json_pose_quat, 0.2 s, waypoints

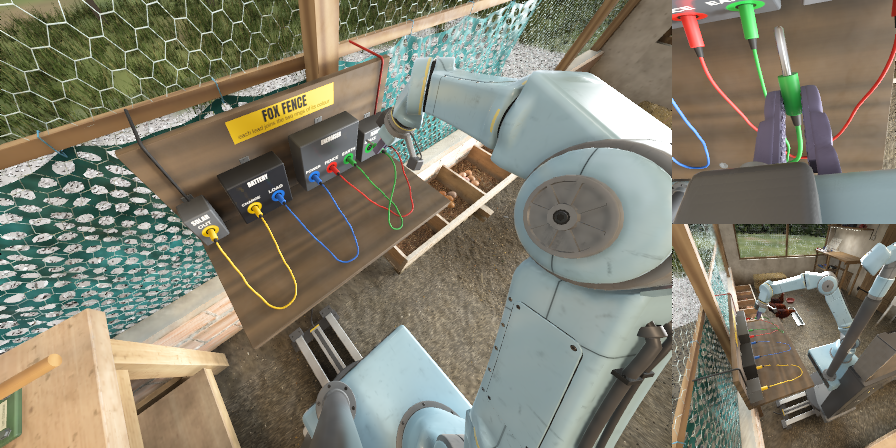R 353 550 132, -3 42 -91, 100 6 0, 12. Camera -18 240 507, 33 43 -84, 80 -60 0
{"arm": {"position": [0.353, 0.550, 0.132], "rotation": [0.156, -0.668, -0.713, -0.145], "gripper": 0.012}}

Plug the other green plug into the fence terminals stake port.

{"arm": {"position": [0.382, 0.555, 0.097], "rotation": [0.154, -0.680, -0.701, -0.152], "gripper": 0.000}}
